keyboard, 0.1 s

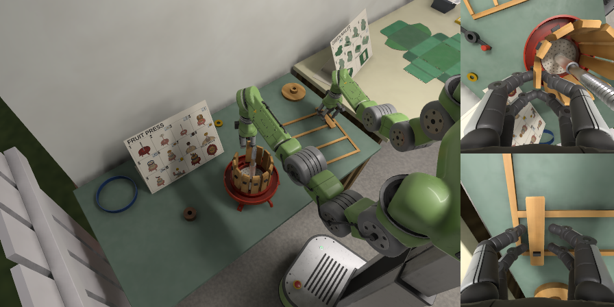R 501 1219 1064, 1 100 0, -91 1 -41, 36, tips 19 -26 147, 18 26 147, -18 26 147, -18 -26 147. L 66 1027 748, 1 100 -1, 11 -1 -99, 6, tips 19 11 146, 18 -12 146, -18 -5 145, -18 5 145. Base. Camera 1220, 0 83 56, 100 0 0

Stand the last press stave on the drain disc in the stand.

R> f5 L> f3 w1 x6
